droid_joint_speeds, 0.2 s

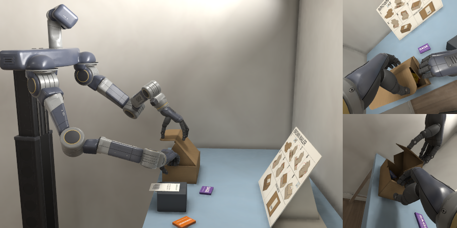R joints 29 49 -63 42 119 -67 -99, 574 -66 930, 10 55 -83, 15 82 56, 31, tips 15 24 124, 21 70 125, 5 71 125, -12 70 122, -27 72 109. L joints 1 58 -50 75 16 -94 53, 585 6 1055, -6 0 -100, -99 -13 6, 80, tips 15 1 125, 21 -94 126, 4 -94 126, -13 -94 122, -28 -96 107. Torso joints 691. Base. Camera 918 -1586 1486, -21 96 -20, 98 21 -1

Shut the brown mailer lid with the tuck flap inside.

[-0.01, 0.01, 0.00, -0.02, 0.01, 0.00, 0.00, 0.69, 0.000, 0.000, 0.000, 0.000, 0.000, 0.000, 0.000, 0.000, 0.000, 0.000, 0.000, 0.000, 0.000, 0.000, 0.000, 0.13, -0.39, -0.23, 0.34, -0.39, 0.20, 0.20, 0.17, 0.000, 0.000, 0.000, 0.000, 0.000, 0.000, 0.000, 0.000, 0.000, 0.000, 0.000, 0.000, 0.000, 0.000, 0.000, -0.001, 0.000, 0.000, 0.00]
